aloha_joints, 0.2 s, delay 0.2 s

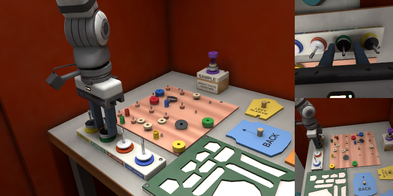R joints 0 34 125 1 21 31, 481 -1 44, 0 0 -100, 52 85 0, 41. Torso joints 526. Base. Camera 7 -243 368, 86 25 -45, 23 -97 -9
[0.004, 0.594, 2.188, 0.011, 0.361, 0.534, 0.37, 0.526, 0.000, 0.000, 0.000]

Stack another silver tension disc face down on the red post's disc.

[0.044, 0.541, 2.086, 0.038, 0.546, 0.472, 0.37, 0.526, 0.000, 0.000, 0.001]
